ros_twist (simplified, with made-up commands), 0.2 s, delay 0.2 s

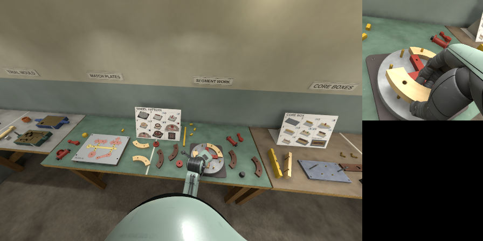R 486 -198 105, 21 8 -97, 50 -87 4, 32, tips 21 30 148, 31 81 150, 9 81 149, -14 52 66. Base. Head -9 45. Camera 110 -12 896, 70 -11 -71, -15 -99 0

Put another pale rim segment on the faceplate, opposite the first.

twist: {linear: {x: -0.002, y: 0.001, z: 0.000}, angular: {x: 0.00, y: 0.00, z: 0.00}}
gripper: {position: 0.017}
thumb: {thumb_x: 0.000, thumb_y: 0.000, thumb_z: 0.000}
index: {index_x: 0.000, index_y: 0.000, index_z: 0.000}
middle: {middle_x: 0.000, middle_y: 0.000, middle_z: 0.000}
ring: {ring_x: 0.000, ring_y: 0.000, ring_z: 0.000}
cmd_vel: {linear: {x: 0.000, y: 0.000}, angular: {z: 0.00}}
head: {pan: 0.00, tilt: 0.00}
